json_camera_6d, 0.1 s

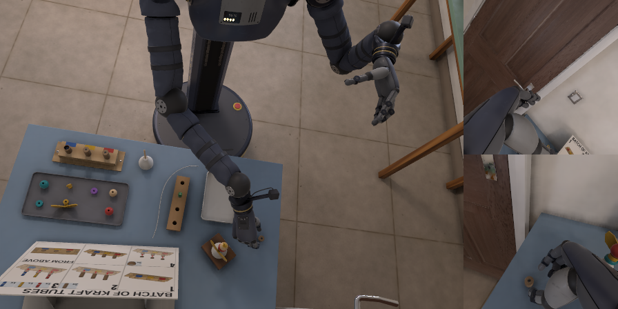R 84 261 1169, 33 41 85, -11 91 -39, 19, tips 15 23 124, 15 71 125, 7 44 74, -10 40 66, -22 39 60. L 330 -136 912, -80 55 -23, -59 -79 16, 96, tips 15 12 123, 21 -106 124, 4 -106 125, -13 -107 122, -28 -104 102. Camera 1194, 17 -37 -92
{"right": {"position": [0.084, 0.261, 1.169], "rotation": [0.938, -0.032, -0.346, -0.113, 0.914, -0.390], "gripper": 0.019, "thumb": [0.015, 0.023, 0.124], "index": [0.015, 0.071, 0.125], "middle": [0.007, 0.044, 0.074], "ring": [-0.010, 0.040, 0.066], "little": [-0.022, 0.039, 0.060]}, "left": {"position": [0.330, -0.136, 0.912], "rotation": [0.097, -0.262, -0.960, -0.592, -0.791, 0.156], "gripper": 0.096, "thumb": [0.015, 0.012, 0.123], "index": [0.021, -0.106, 0.124], "middle": [0.004, -0.106, 0.125], "ring": [-0.013, -0.107, 0.122], "little": [-0.028, -0.104, 0.102]}}

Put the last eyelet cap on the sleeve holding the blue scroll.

{"right": {"position": [0.091, 0.268, 1.185], "rotation": [0.938, -0.032, -0.346, -0.113, 0.913, -0.391], "gripper": 0.019, "thumb": [0.015, 0.023, 0.124], "index": [0.015, 0.070, 0.125], "middle": [0.007, 0.044, 0.074], "ring": [-0.010, 0.041, 0.066], "little": [-0.022, 0.039, 0.060]}, "left": {"position": [0.330, -0.136, 0.912], "rotation": [0.097, -0.263, -0.960, -0.592, -0.791, 0.157], "gripper": 0.096, "thumb": [0.015, 0.012, 0.123], "index": [0.021, -0.106, 0.124], "middle": [0.004, -0.106, 0.125], "ring": [-0.013, -0.107, 0.122], "little": [-0.028, -0.104, 0.102]}}
